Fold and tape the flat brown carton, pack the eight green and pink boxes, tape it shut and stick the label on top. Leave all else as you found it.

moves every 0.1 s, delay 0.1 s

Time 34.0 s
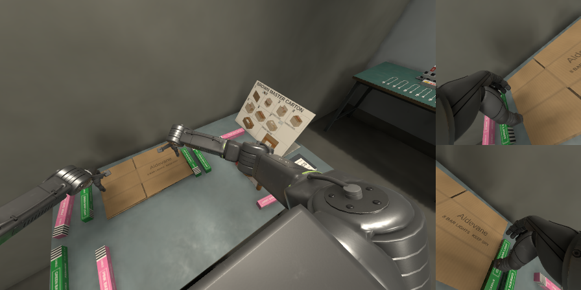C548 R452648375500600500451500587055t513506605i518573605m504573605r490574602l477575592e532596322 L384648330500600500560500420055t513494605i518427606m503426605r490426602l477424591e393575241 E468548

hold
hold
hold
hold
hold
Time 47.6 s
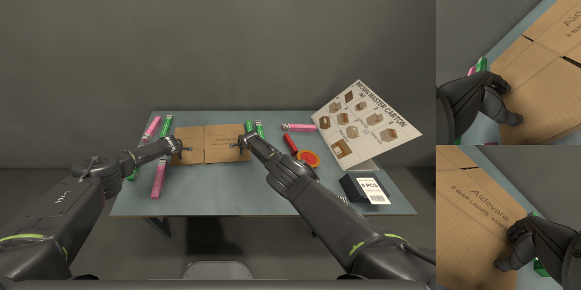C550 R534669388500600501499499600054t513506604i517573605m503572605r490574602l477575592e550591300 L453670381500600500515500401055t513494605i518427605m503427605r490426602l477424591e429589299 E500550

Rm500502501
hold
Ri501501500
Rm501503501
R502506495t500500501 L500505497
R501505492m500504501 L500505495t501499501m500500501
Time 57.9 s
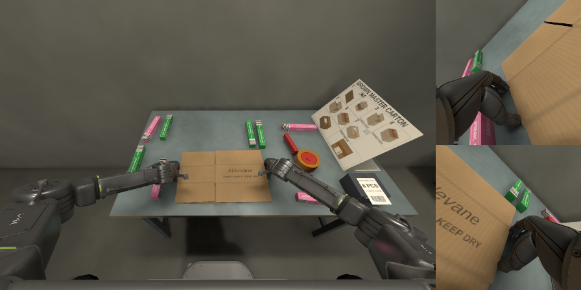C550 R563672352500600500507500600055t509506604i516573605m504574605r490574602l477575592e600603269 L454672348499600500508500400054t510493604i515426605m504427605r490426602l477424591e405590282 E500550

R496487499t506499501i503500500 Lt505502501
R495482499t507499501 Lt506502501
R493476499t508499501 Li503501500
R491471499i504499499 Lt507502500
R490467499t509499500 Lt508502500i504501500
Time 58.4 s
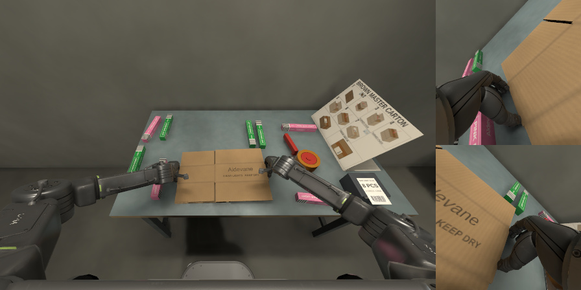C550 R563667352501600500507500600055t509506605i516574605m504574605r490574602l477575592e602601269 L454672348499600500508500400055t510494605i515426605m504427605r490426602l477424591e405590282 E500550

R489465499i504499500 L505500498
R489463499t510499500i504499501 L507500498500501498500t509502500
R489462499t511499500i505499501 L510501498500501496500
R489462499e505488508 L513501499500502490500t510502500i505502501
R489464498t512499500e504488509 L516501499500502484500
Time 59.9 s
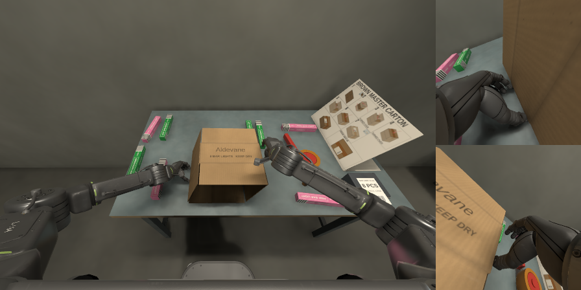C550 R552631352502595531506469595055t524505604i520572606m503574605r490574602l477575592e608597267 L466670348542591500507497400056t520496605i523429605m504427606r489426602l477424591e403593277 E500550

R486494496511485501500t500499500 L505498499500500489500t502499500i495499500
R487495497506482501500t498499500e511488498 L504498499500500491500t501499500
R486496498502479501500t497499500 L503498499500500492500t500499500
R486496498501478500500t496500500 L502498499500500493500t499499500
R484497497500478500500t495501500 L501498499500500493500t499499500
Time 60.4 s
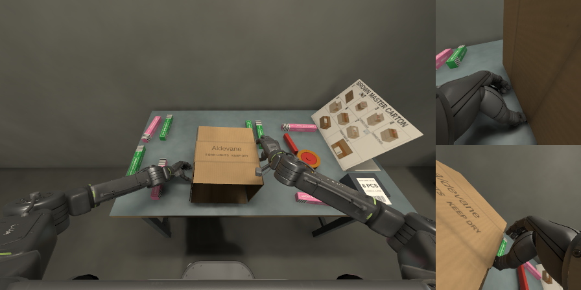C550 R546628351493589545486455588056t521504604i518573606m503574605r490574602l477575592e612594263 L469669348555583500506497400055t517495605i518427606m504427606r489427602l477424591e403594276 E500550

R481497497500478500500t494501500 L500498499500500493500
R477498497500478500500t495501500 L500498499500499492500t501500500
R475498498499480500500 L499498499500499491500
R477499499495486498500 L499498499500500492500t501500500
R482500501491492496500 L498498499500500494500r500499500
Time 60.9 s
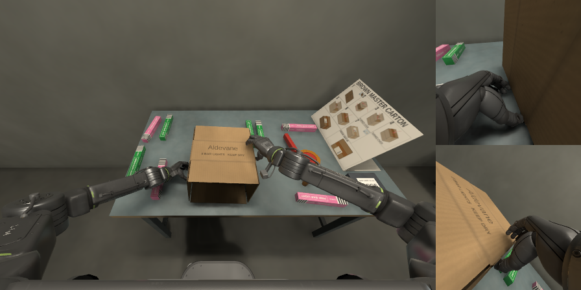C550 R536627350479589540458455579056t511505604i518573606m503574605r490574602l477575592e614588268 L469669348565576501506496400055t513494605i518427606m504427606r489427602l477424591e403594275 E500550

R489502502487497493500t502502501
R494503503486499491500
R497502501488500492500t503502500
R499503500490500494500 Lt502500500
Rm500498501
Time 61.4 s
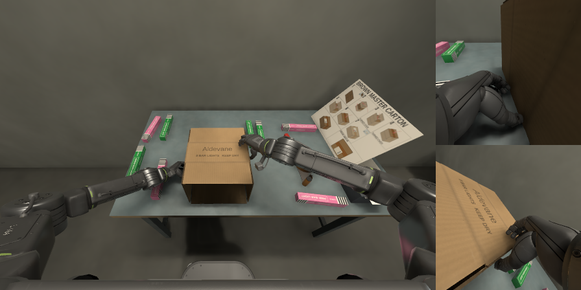C550 R532628351486596523449473581056t511505605i518574606m503575605r490574602l477575592e611582278 L469668348568573501505496400055t513494605i517427606m504427606r489426602l477424591e402594276 E500550

R500504500496500498500t503501500 L501500500
Ri499498500m501497501
Rm501496501 Lt501501499
hold
Rm500496501 L501499499t501504500i501497500m500497500r500497500l500498499
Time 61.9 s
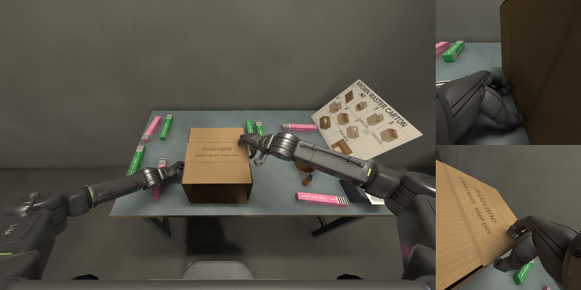C550 R531628351488598518447478582057t512505604i518574605m504575605r490574602l477575592e610581281 L469668348568573501505496400055t513494604i517427606m504427606r489426602l477424591e403593276 E500550

L498491496502501502500t501505500i501495500m500496500l500497499
Rm500495501 L495481491504502505500t500496501i500501500m500503500r500503500l500504500
Ri500498499 L492470483508504508500t499490501i500510500m500511500r500510500l500508501
L490464477511506511500t499488501i500511500m500511500r500511500
Rt502502500i500498500m500495502 L492468477513507514500t499497500i500504500m500505500r500505500l500506500e477491474
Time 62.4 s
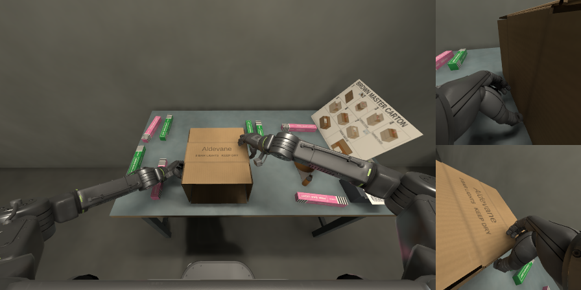C550 R531628351488598518447478582056t513505604i517573605m504574605r490574602l477575592e610581280 L467661344563577503503502400047t513491605i518431606m504432606r489431602l477429592e398592272 E500550

Ri500500501 L495475480515507515500t500498500i500504500m500503500r500503500e484494478
Ri500501501m499494502 L498482482515507515500t500498500r500502500e489498481
L500485482515507515500t500501500i500501500
Rm499494501 L500487481515508515500t501485497i500508498m500504498
L501488480515508515500t500498500i500500499m500500499
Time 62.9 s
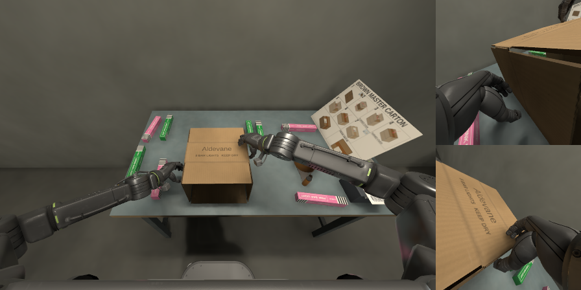C550 R531628351488598519447478582056t513505604i517573606m504574606r490574602l477575592e610581281 L464652336545588516489523403038t513487605i518436606m504437606r489436602l477434592e391590261 E500550

L500489480515507516500i500499500
L501489479515507516500
L501489480515507515500t500502500
Rm500493500 L501490479515508515500
L501490479515508515500
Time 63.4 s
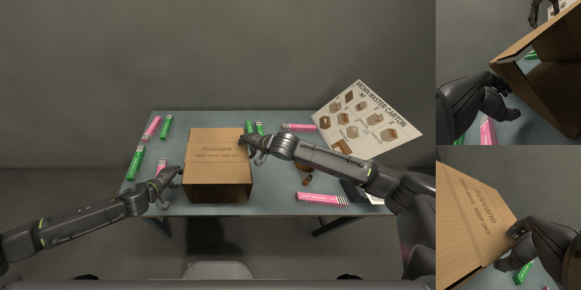C550 R531628351488598519447478582056t513505604i517573606m503574606r490574602l477575592e610581281 L464647328526591533471540413035t513485605i518437605m504437605r489436602l477434592e388590254 E500550

Rt502503501 L501489479515507516500
Rm499494501 L501489479515507516500
L501490479515507515500
Rt502505500 L500491479515507515500
L500491479515507515500
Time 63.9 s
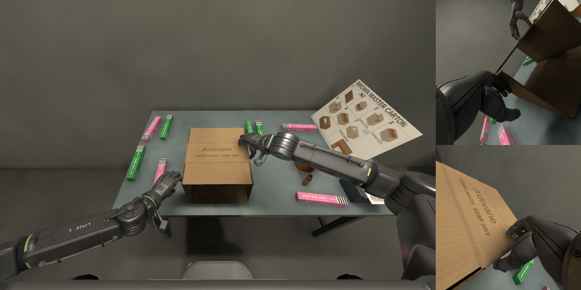C550 R531628351488598518447478582056t512504605i517573606m503573605r490574602l477575592e610581281 L463642319509585551451549428036t513485605i518437605m504437605r489436602l477434592e385589248 E500550

L500490479515508516500
Rt502505500m500495501 L501490480515508516500
L501491480515507516500e496495494
L501492480515507515500
L501493481515507515500
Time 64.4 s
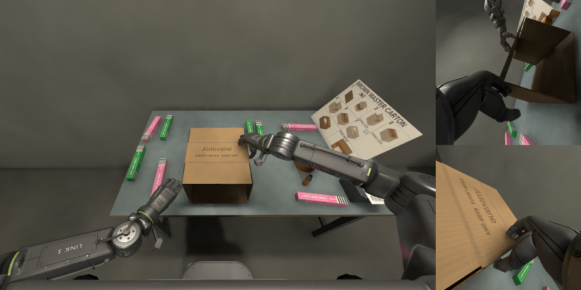C550 R531627351488598518447478582056t512505605i517573606m503573605r490574602l477575592e610581281 L463638311497572569432549446035t513485605i518437605m504437605r489436602l477434592e384587243 E500550

L502494483515507516500
L504496486515507516500
L506499488515507516500
L507501491515507515500
L507503493515507515500
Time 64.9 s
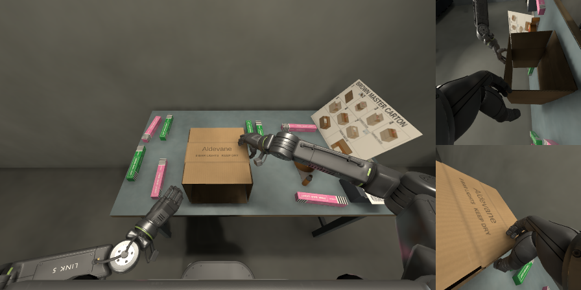C550 R531627351488598519447478582055t512505605i517573606m504574605r490574602l477575592e610581281 L464635305490552585416542465035t513485605i518437605m504437605r489436602l477434592e383587241 E500550

Rt503505500 L508504495515508516500
L508505497515508516500
L509507498515507516500
Rm499493500 L510508500515507515500
L511509501514507515500
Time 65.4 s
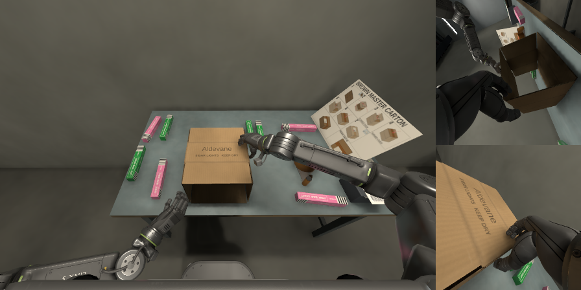C550 R531627351488598519447478582055t513506605i517573606m504574605r490574602l477575592e610581281 L467636303490528595405526483035t513485605i518437605m504437605r489436602l477434592e386591240 E500550

L512510503514507516500
L512510503514507515500
L511510503514507514500
L509508502511506511500
L507505502508504509500
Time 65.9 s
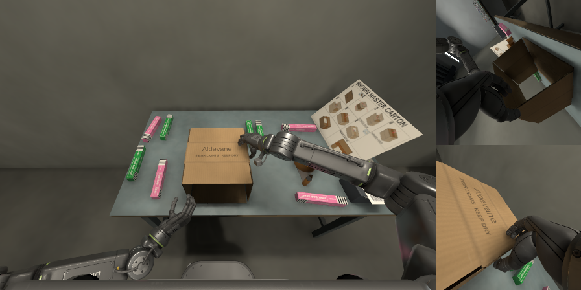C550 R531628351488598518447478582055t513506605i517573606m503574605r490574602l477575592e610581281 L472640304496508600400508496035t513485605i518437605m504437605r489436602l477434592e390597242 E500550

Rm499493501 L504503501
hold
Rm499492501
L500500500500500500500
Rt503504499m500492500
L499500501
L498501507
Rt503505500 L495502513t500496500i500502500m500502501r500503500l500503500
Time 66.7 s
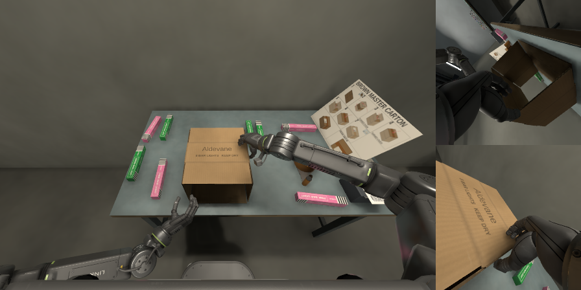C550 R531628351488598519447478582055t513505604i517573606m503573605r490574602l477575592e610581281 L474641305499500600400500499035t513485605i518437605m504437605r489436602l477434592e391598242 E500550

L494502518t500494500i500505500m500504501r500505500l500506500
Rt503505501 L495502521m500504500r500505500
L496502522t500495500i500505500m500505500r500505500l500506500
L499501521t500495500i500505500m500505500r500505500l500505500
Rm499493501 L500501520t500495500i500505500m500505500r500505500l500505500
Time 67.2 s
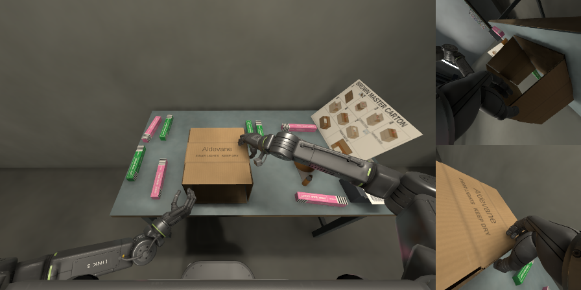C550 R531628351488598519447478582055t512505604i517573606m504573605r490574602l477575592e610581281 L472642313499500600400500499025t513479605i518442605m504441605r489442602l476440592e391598245 E500550

L500501520t500496500i500505500m500505500r500505500l500505500
L500501519t500495500i500505500m499505500r500505500l500505500
L500500517t500495500i500505500m499505500r500506500l501505500
L500500511t500495500i500505500m500506500r500506500l501505500
Lt500495500i500505500m500506500r500506500l500505500
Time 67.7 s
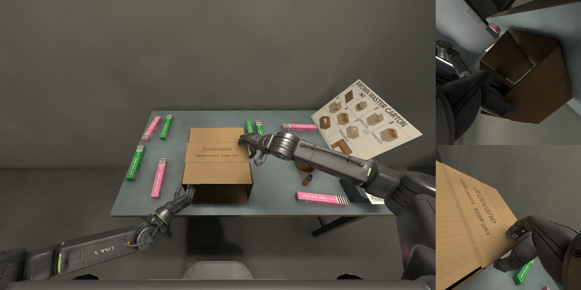C550 R531627351488598518447478582055t512505604i517573606m503573605r490574602l477575592e610581281 L472642321499500600400500499009t513471605i518450605m503449606r489450602l477448592e393599249 E500550

L500500501t500495500i500505500m500506500r500506500l500505500
Lt500495500i500506500m500506500l500505500
Lt501485494i499507497m500503498r501503499l500505500
Lt504470484i499514493m501506495r501505498
Lt506461473i498519488m501509493r501507497
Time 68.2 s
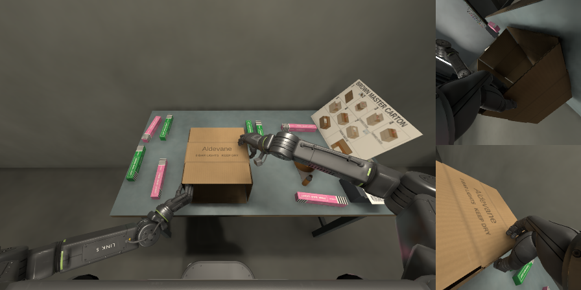C550 R531627351488598518447478582055t513505604i517573606m503573605r490574602l477575592e610581281 L472642323499500600400500499000t513468606i518456606m503456606r489456603l477456592e393599250 E500550

Lt505463475i497519489r501506497l501502499
Rt503506500 Lt505462475i495520489m501510495r501506497l501503499
Rm500493501
hold
hold
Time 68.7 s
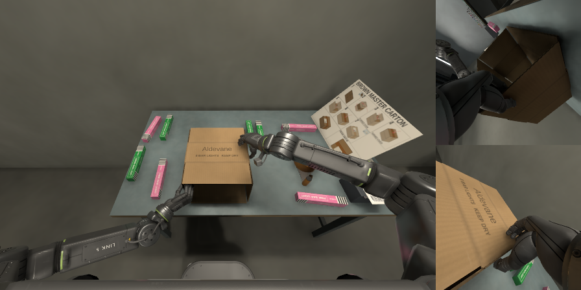C550 R531627351488598518447478582055t513505604i517573606m503573605r490574602l477575592e610581281 L472642323499500600400499499000t513466604i518456605m506456605r489457603l477457592e393599250 E500550

R508501494501500498500t503501501i500504500m499497501r500503500l500503499
R515495487504499496500t501503500i500498499m499494500r500497500l500498500
R522489477508497493500t500501500i500492500m500493500r500495500l500492500
R526484468512495491500t499498500i500489500m500494499r500490500l500494500
R522487465515493489500t499497500i500495500m500495500r500495500l500495500e524486471
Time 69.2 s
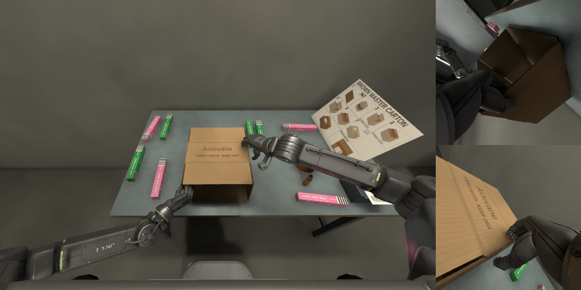C550 R535626347492597523445477580049t514508605i517571605m503569606r490572602l477572592e614579276 L472642322499500600400499499000t513466604i518456605m506456605r489457602l477458592e393599249 E500550

R515493467516492488500t499501500i500501500m500499500r500495500l500497500 Ll502503499
R508498469516492488500t500518498i500494499m500496499l500497500
R505502469516492488500t500501500i500498500m500499500
R503504467517492488500t500501500
R503505466517492488500t499500500
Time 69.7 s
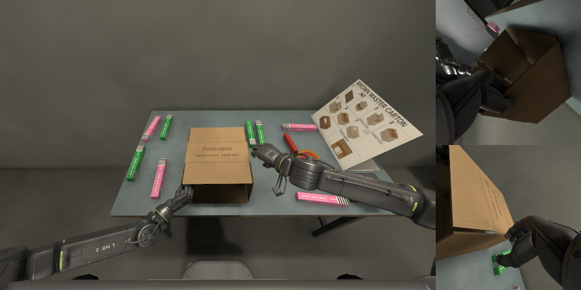C550 R542623334505589545432470567035t513515604i517562605m503563605r490564602l477566592e622576265 L472642322499500600400499499000t514466604i518456605m506456605r489457602l477458592e393599249 E500550

R503505466517492488500t500503500
R503505466517492488500t500503500
R503505467517491488500
R502506467517491488500
R502506467517492488500
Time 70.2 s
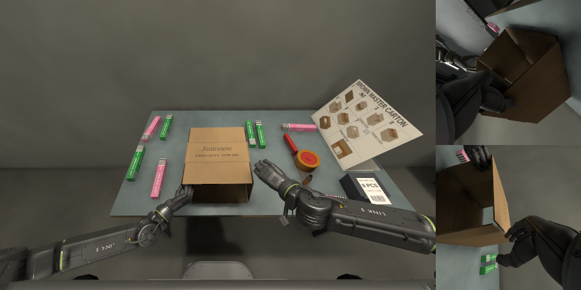C550 R544624320512572568419468549036t513515605i517564605m503564606r490564602l477566592e625578254 L472642322499500600400499499000t514466604i518456605m506456605r489457602l477458592e393599249 E500550

R502506467517492488500
R502507469517492488500
R500508471517492488500
R498510476517492488500 Li498519490m498511494r501506497l503503499
R496512481517492488500
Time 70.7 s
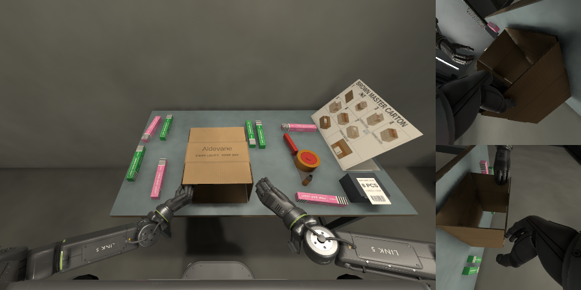C550 R545627307514550585408474531036t513515605i517564605m503564606r490564602l477566592e627579246 L472642322499500600400499499000t514466604i518456605m506456605r489457602l477458592e393599249 E500550

R493515486517491489500
R491517491517492489500 Lm499510495
R488519495517492488500e489521505
R486520499517492488500
R485521502516492488500 Lm498511494r501506497
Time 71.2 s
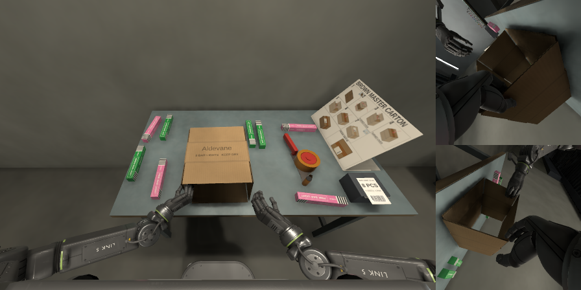C550 R542633302509524597402485513036t513515605i517564605m503564606r490564602l477566592e624585244 L472642323499500600400499499000t514466604i518456605m507456605r490457602l478458592e393599249 E500550

R485520503515492489500
R488517503512494491500 Lt506462475m499510495
R491512502509496494500 Lm502505498
R495507501
R498502500502499498500 Lm500508496l501502499
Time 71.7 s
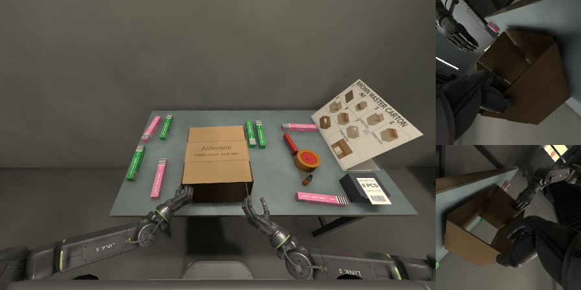C550 R536640303501502600400498501036t513515605i517564605m503564606r490564602l477566592e618594247 L472642322499500600400499499000t514466604i518456605m504456605r489457602l478458592e393599249 E500550

hold
hold
hold
R501501507 Lm501507497l502503499
R501502516500499500500t500503500i500497500m500497500r500497500l500497500
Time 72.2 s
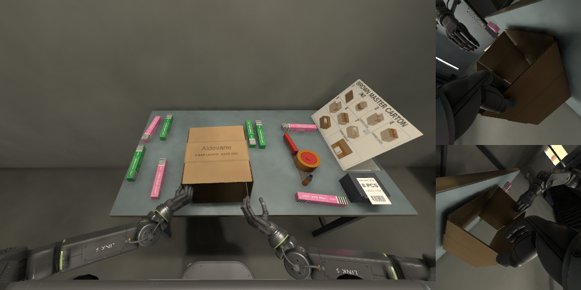C550 R535641304500500600400500500036t513515605i517564605m503564606r490564602l477566592e617595247 L472642322499500600400499499000t513466604i518456605m502456605r489457602l477458592e393599249 E500550

R501502523t500505500i500495500m500494500r500495500l500495500
R501502525500498500500t500505500i500495500l500495500
R501502524t500505500i500495500m500494500r500495500l500495500
R500501522t500505500i500495500m500494500r500495500l500495500
R500501521t500505500i500495500m500494500r500495500l500495500
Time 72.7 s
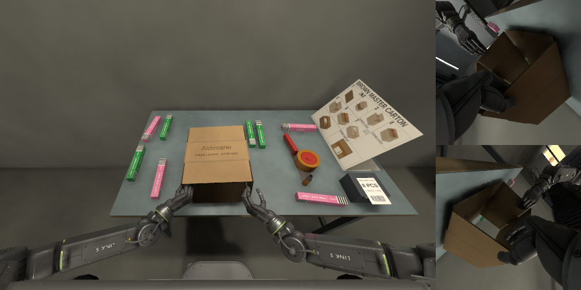C550 R536642314498500600400500498023t513521605i517557605m503557606r490558602l477559592e616595251 L472642322499500600400499499000t513466604i518456605m502456605r489457602l477459592e393599249 E500550

R500500521t500505500i500495500m500494500r500495500l500495500
R500500520t500505500i500495500m500494500r500495500l500495500
R499500518t500505500i500495500m500494500r500495500l500495500
R500500512t500505500i500494500m500494500r500495500l500495500
Rt500505500i500494500m500498500r500495500l500495500 Lt504463476m502507496l501503499
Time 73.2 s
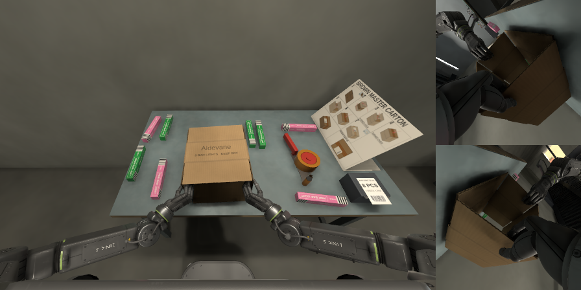C550 R536642322498500600400500498009t513528605i517550606m503548606r490551602l477552592e615596255 L472642322499500600400499499000t514465604i518455605m502456606r489457602l477459592e393599249 E500550

Rt500505500i500494500m500500499r500495500l500495500
Rt500507497i500495498m500496498r500493500l500494500 Lt501465477i498522488m502508495
Rt502522490i499490495m501492497r500497499
Rt505535480i499485491m501489495r501494497l501497499 Lm500509495
Rt506538476i499484491m501490495r501493497l501497499
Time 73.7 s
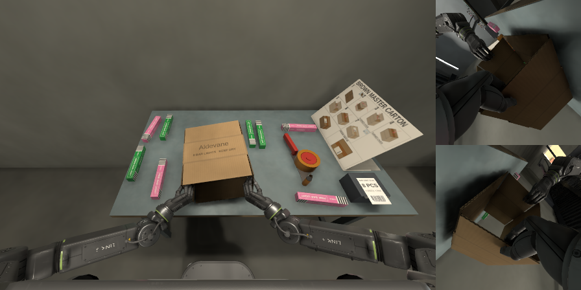C550 R536642324498500600400500498000t512531604i517542604m503544605r489545603l477546592e614596256 L472642322499500600400499499000t516465604i518455606m504456605r490458602l476460592e393599249 E500550

Rm501489494r501494497
Lt501465477m502508496l503502499
Rr501494497
Rt507537477r501495498
hold
hold
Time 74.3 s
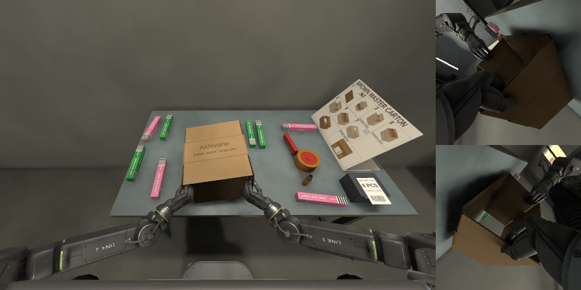C550 R536642324498500600400501498000t512532604i517541604m501543605r490545602l476545592e614596256 L472642322499500600400499499000t515465604i518455606m502456605r489457602l477459592e393599249 E500550

R499494499 L501495499
R498488500498500501500 L501488499499499499500t500465477m502509495l502504498e497496502
R498476502494500501500 L501476501495498499500e492489501
R499466504490500501500 L501465504490498499500e487482502
R500457506485500501500 L500457507485499499500
R500454509482500501500e517466509 L501453510482501498500t499465477m500510494l504504498
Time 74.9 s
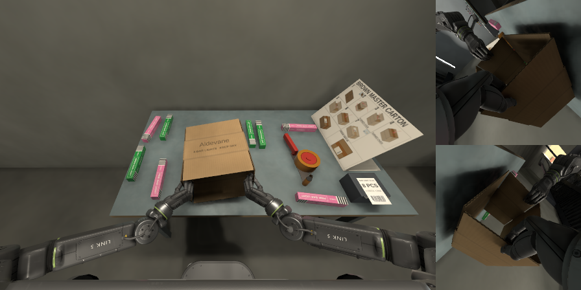C550 R535636325498506600400501498000t512532604i517541604m501543605r490545602l476545592e617592255 L472636323497506600400499497000t515465604i518455605m504456606r489457602l476459592e391596249 E500550

R499454511479501501500 L501453512479502498500
R500456512478501501500m503488493l501497499 L502456515478502498500
R500459513477502501500 L502459518478503498500
R501462513477503501500 L503463520477503499500
R502466514477504501500 L503465523477504499500
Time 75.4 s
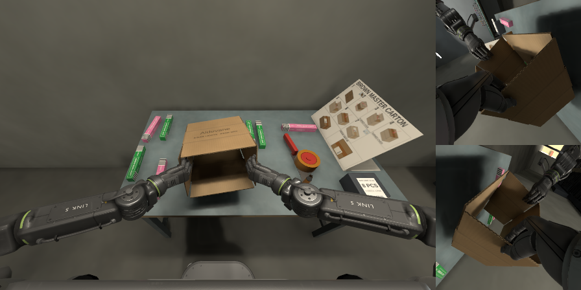C550 R536618330500536593400500500000t512532604i517542604m503543605r490544602l476544592e623576261 L472618329499536593400499499000t515465604i518455605m505456605r489457602l477458592e384580259 E500550

R503469515477504501500 L504468525477504499500
R504473517478504502500 L504471528478504499500
R504476518478505502500 L505474529478504500500
R504479519477505503500 L505477530478504500500
R504482519477506503500i499485492l502497499 L505480531477504501500t498464477i498520489m499510495l504504498
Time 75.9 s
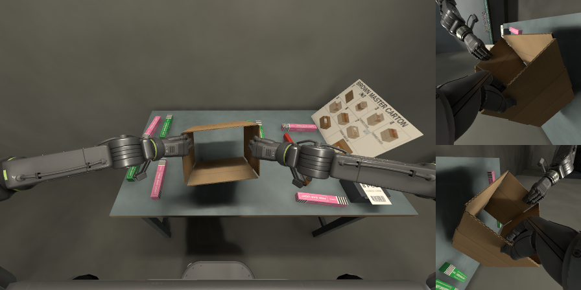C550 R537606337505565576400500506000t513532604i517542604m503543605r490544602l476544592e623560270 L474606340504565576400499506000t515465604i518455605m505456605r489457602l477458592e386561274 E500550

R505486520477506503500 L506484532478504501500
R506489521478505503500 L507487532478504501500
R506493521478505503500 L508492531478503501500m501509495
R506497522478505504500 L509496530478503501500
R506502521478504504500 L509501528478502501500
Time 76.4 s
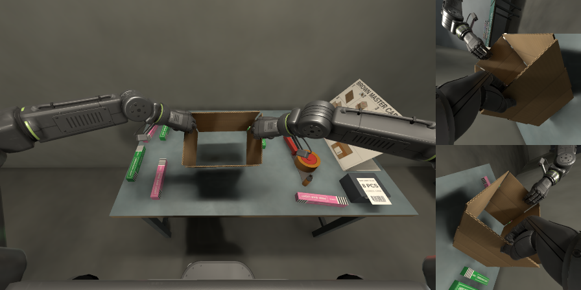C550 R540601346507587549401501513000t513532604i517542604m503543605r490544602l477543592e619550279 L476601354505587549401498513000t514465604i518455605m503456605r489457602l477458592e397549289 E500550

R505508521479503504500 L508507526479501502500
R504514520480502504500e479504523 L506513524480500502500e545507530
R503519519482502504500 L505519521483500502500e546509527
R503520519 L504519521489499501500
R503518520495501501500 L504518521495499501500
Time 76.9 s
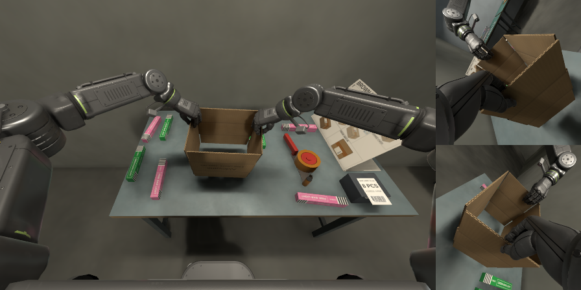C550 R542606354503598519401500517000t513532604i517542604m503543605r490544602l477543592e610551288 L479606365503598518402500517000t514466604i518456605m504456605r489457602l477458592e415552302 E500550

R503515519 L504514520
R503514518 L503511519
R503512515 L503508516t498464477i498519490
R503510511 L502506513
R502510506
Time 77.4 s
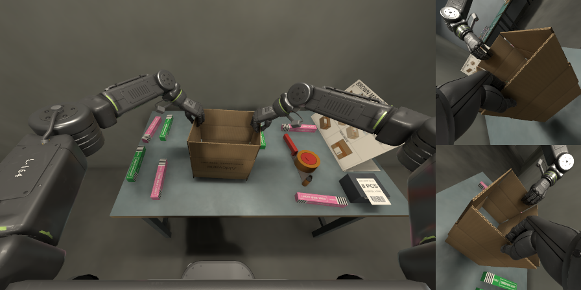C550 R543611363502599514401500517000t513533604i517542604m503543605r490544602l477543592e604555294 L481612374502599513402500518000t514466604i518456605m504456605r489456603l477457592e429557308 E500550

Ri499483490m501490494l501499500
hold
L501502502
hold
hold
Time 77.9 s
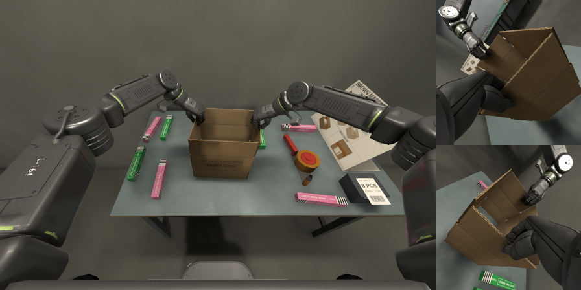C550 R543611366502599514401500517000t512533604i517542604m501543604r490544602l477543592e603556296 L481613376502599513402500517000t514466604i518456605m504456605r489456603l477456592e433558309 E500550

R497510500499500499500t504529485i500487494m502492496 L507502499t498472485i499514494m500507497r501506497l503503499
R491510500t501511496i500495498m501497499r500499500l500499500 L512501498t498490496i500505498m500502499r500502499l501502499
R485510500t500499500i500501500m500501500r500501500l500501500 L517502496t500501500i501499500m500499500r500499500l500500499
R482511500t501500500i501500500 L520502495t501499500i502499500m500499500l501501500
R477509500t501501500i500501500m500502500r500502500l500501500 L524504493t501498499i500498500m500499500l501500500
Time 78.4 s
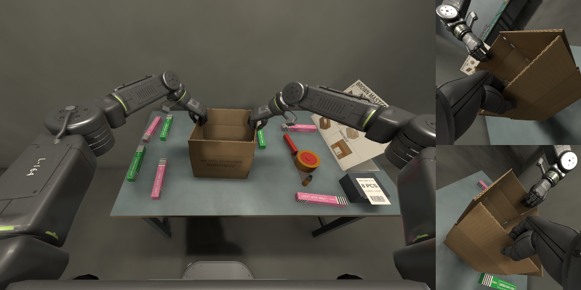C550 R540613366503599513401501517001t511529604i516543604m502543604r490544602l477543592e601556297 L485614375502599513401500517003t513471605i517457605m504456605r489455603l476455593e433558309 E500550

R473507498t502503499l500501500e485501510 L526504490m500499500r500499500
R471510496t502502498i500504500m499504500r500504500l500504500e483503511 L527509488t500494498i500496500m500496500r500496500l500497500e511504503
R471515498t504506498i500504500m499505500r500505500l500505500e482506511 L527514489t500489497r500495500l500495500e513506502
R473520498t507505498i501511501m500509500r500509500l500511500e482510510 L525520491t500490497i500491501m500492500r500491500l500488499e515509502
R476525498t509512498i501507501m501505500r500505500l500506500e483513508 L522525492t501482496i500496501m500497500r500496500l500493499e514513501
